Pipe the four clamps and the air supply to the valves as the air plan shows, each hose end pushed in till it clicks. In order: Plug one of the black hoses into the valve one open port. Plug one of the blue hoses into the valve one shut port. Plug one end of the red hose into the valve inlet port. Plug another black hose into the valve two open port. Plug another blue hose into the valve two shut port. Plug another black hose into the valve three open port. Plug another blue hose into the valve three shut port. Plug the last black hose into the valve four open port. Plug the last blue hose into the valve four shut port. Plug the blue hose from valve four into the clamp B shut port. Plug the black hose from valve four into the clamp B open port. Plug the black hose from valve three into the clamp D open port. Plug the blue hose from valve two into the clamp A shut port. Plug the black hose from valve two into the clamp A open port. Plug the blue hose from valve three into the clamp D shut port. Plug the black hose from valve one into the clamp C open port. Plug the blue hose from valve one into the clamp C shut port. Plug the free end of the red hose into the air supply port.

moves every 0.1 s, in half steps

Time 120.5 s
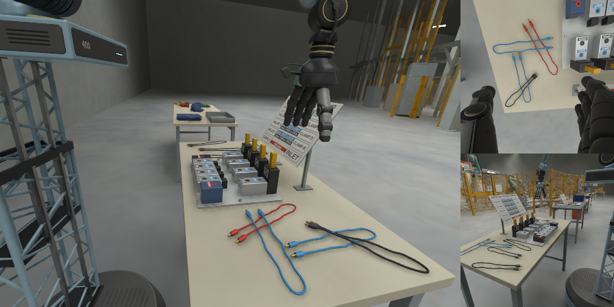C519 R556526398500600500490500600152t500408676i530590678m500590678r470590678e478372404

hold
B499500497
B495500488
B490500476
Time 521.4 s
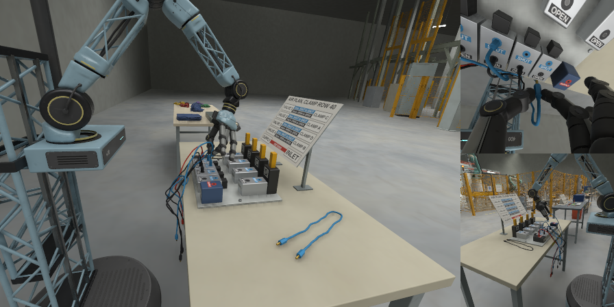C519 R484570463469588463563490423006t500486675i530595676m500515678r470607671e428427464

R511554519
R499546522
R497536522
R495524522
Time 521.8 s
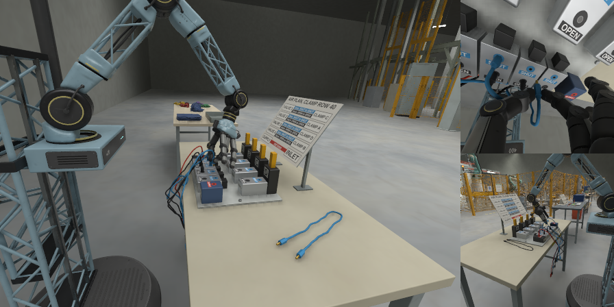C519 R485580467470588463564490424006t500486675i530595676m500515678r470607671e433433468

R495516520t500530483m500453470
R495510516
R499506510
hold
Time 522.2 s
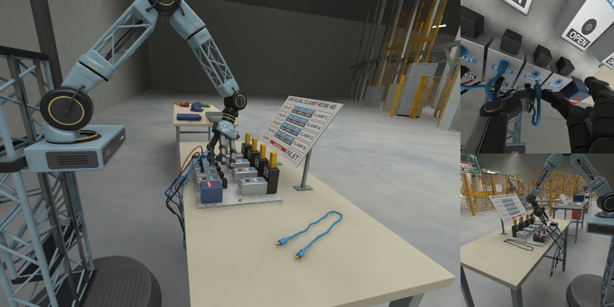C519 R484582470470588463564490424006t500486675i530595676m500515678r470607671e434434470

hold
hold
hold
hold
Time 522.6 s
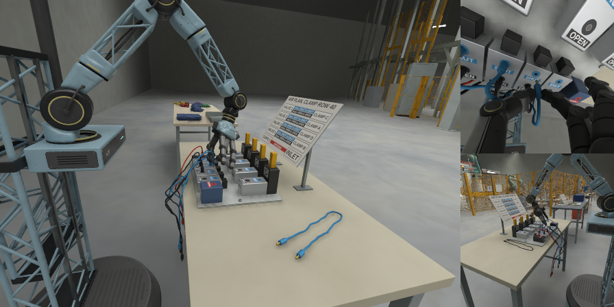C519 R484582470470588464564490424006t500486675i530595676m500515678r470607671e434434470

hold
hold
hold
hold
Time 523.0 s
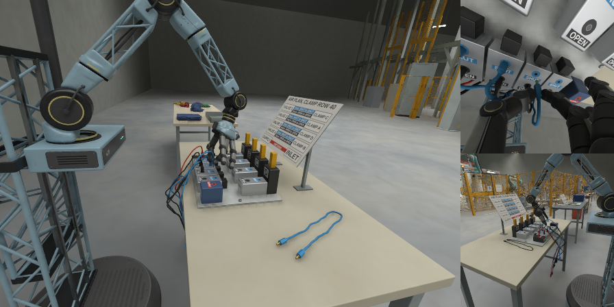C519 R484582470470588464564490424006t500486675i530595676m500515678r470607671e434434470

hold
hold
hold
hold
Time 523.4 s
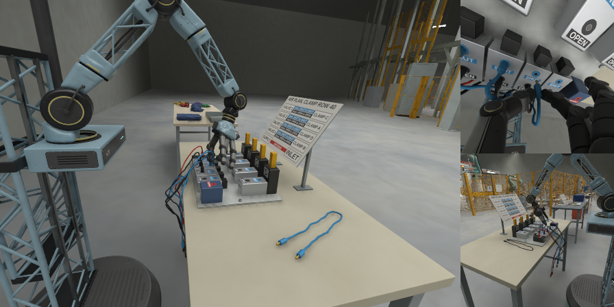C519 R484582470470588464564490424006t500486675i530595676m500515678r470607671e434434470

hold
hold
hold
hold
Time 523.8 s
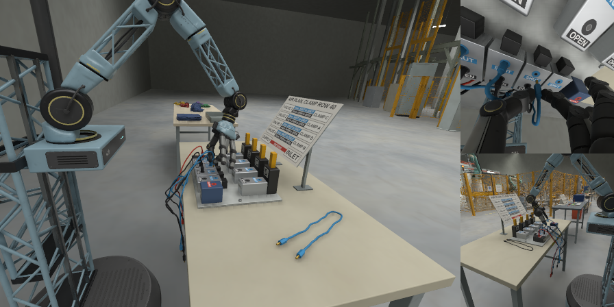C519 R484582470470588464564490424006t500486675i530595676m500515678r470607671e434434470

hold
hold
hold
hold
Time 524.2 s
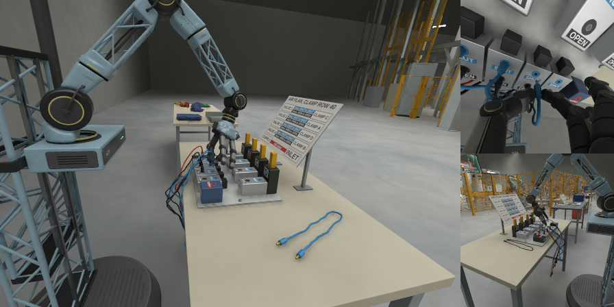C519 R484582470470588464564490424006t500486675i530595676m500515678r470607671e434434470

hold
hold
hold
hold
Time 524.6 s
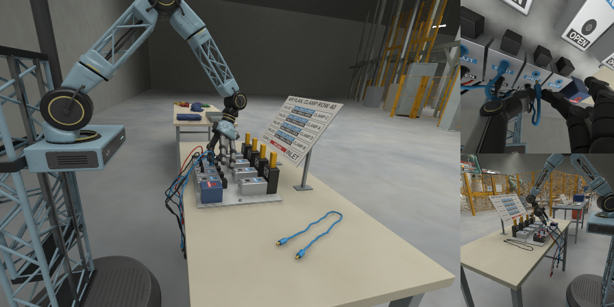C519 R484582470470588464564490424006t500486675i530595676m500515678r470607671e434434470

hold
hold
hold
hold
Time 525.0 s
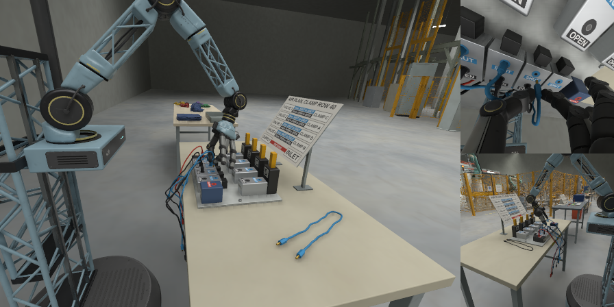C519 R484582470470588464564490424006t500486675i530595676m500515678r470607671e434434470

hold
hold
hold
hold
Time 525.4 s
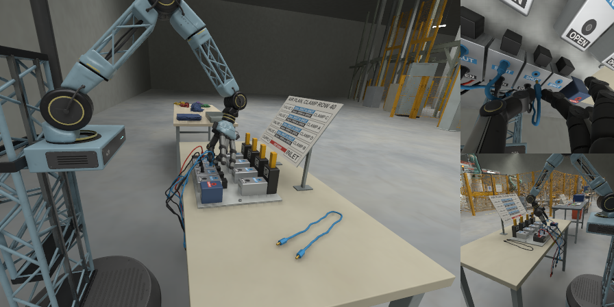C519 R484582470470588464564490424006t500486675i530595676m500515678r470607671e434434470

hold
hold
hold
hold
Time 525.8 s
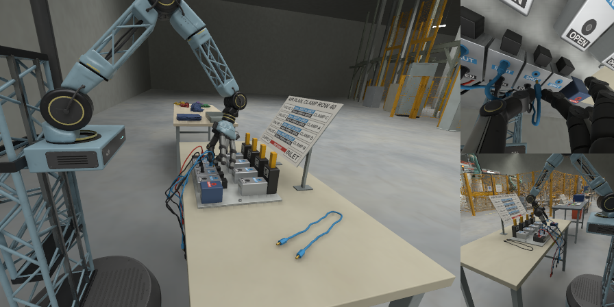C519 R484582470470588464564490424006t500486675i530595676m500515678r470607671e434434470

hold
hold
hold
hold
